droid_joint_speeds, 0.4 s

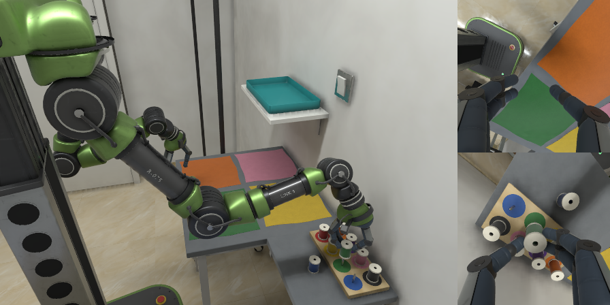R joints 12 27 79 -28 -78 -135, 654 -391 107, 0 0 -100, -54 84 0, 23, tips 0 -20 145, 12 21 146, -12 19 146. L joints -17 -27 144 -23 -84 -147, 328 191 132, 0 0 -100, 94 34 0, 46, tips 0 32 146, 12 -31 147, -12 -31 147. Torso joints 620. Base. Camera 106 -830 777, 34 80 -50, 91 -41 -3

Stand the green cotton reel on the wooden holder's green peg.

[0.01, -0.02, -0.07, 0.02, 0.09, 0.05, 0.94, 0.000, 0.000, 0.000, 0.000, 0.000, 0.000, 0.000, 0.000, 0.000, 0.00, 0.00, 0.00, 0.00, 0.00, 0.00, 0.63, 0.000, 0.000, 0.000, 0.000, 0.000, 0.000, 0.000, 0.000, 0.000, 0.000, 0.000, 0.000, 0.000]
